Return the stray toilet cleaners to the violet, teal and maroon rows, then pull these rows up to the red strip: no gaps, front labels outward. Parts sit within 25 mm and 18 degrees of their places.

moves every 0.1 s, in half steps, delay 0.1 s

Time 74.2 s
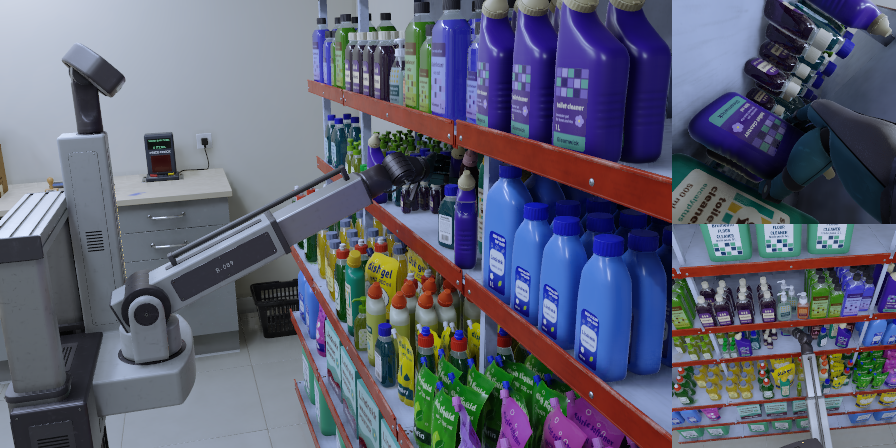C515 R586593703597521512488500599088t515498622i521603619m504600623r487606619l471597601e520589663

Rt500504500
Rt500504500
Rt500505500i500497501m500498500r500498501
Rt501518500i500490503m500494501
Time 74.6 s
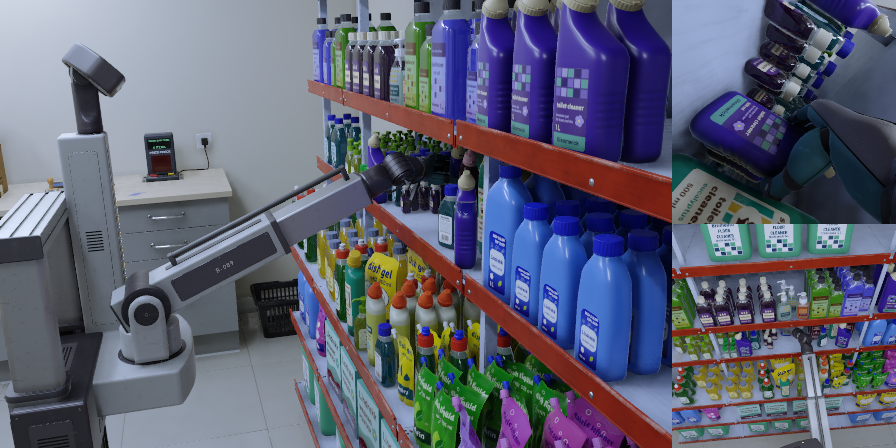C515 R586593703597521512488500599087t515501622i521604619m504602623r487606619l472599600e520589663

Rt502530498i499483504m500490501r500496501l500498501
Rt502534497i499482504m500489501r501495502
Rt502534496i499482504m500488501
R503494498t502534495m501488500
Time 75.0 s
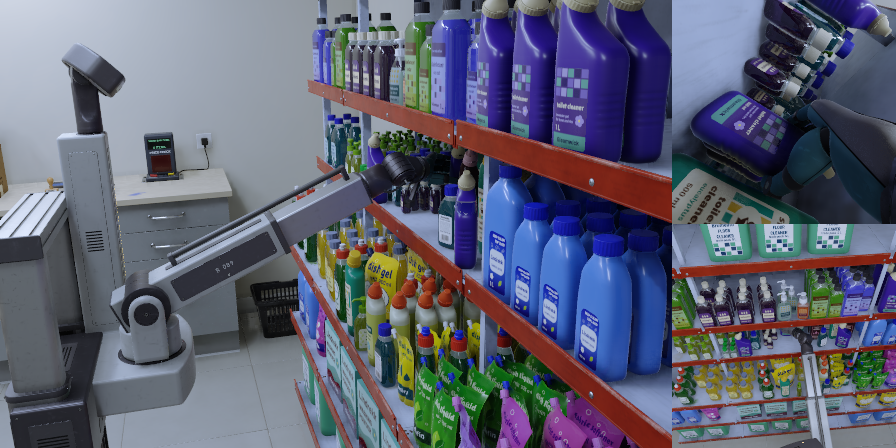C515 R586593703597521512488500599083t515503623i521601620m503600623r487605620l471598601e520589663

R503488498
Rt500535495i500483503r500496501
hold
Rt496535494r500498500
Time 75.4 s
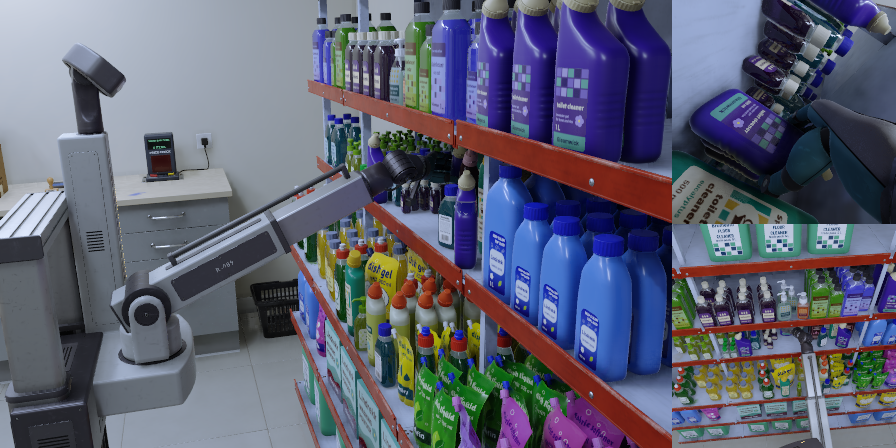C515 R586592703597521512488500599083t519503623i522601620m505600623r488603620l472597601e520588663

hold
R498496497
R488492496t495534495m500488501r500497501
R475490495500498500500
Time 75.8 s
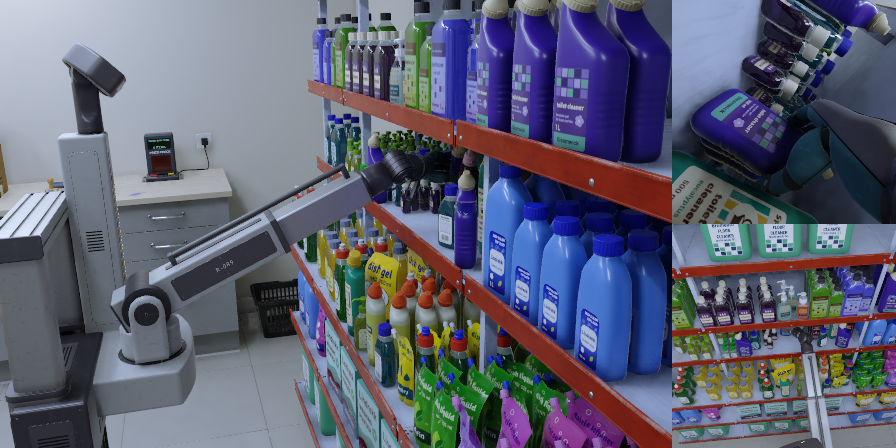C515 R585592703597521512488500599083t518503623i522602620m505600623r488603620l472597601e519588663

R452492495500494500500
R431494492500492500500
R414496496500490500500
R407496500502488499500
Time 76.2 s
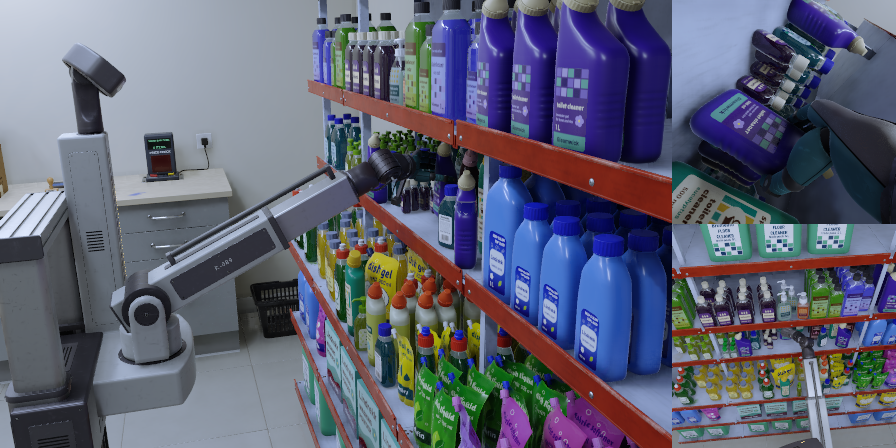C515 R571591702596521517482501598083t517503623i522601620m505600623r488603620l472598601e507588660

R415494505503488501500
R428492511501490502500t495534494l501499500
R439478516500492500500
R447466518500494500500r500497501l501503499
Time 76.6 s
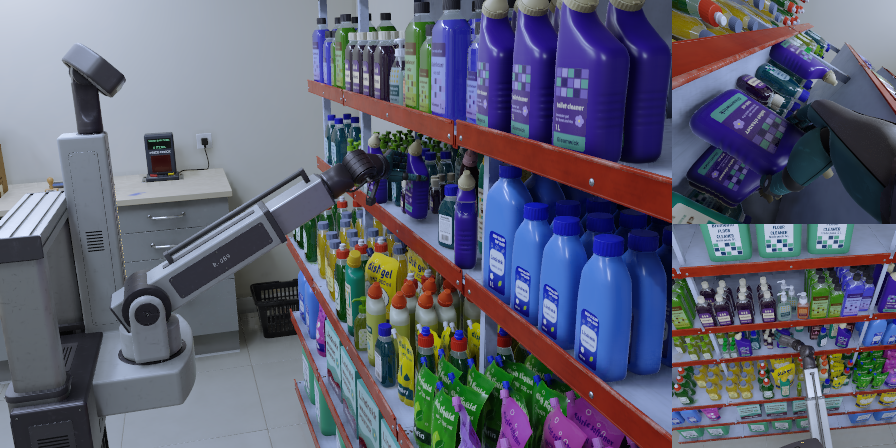C515 R554589705595521525475500597083t516503623i522601620m505600623r488604620l472597600e493587659

R456468524l501504498
R462478529500496500500l499504498
R462486544l499501500
R463494560500498500500
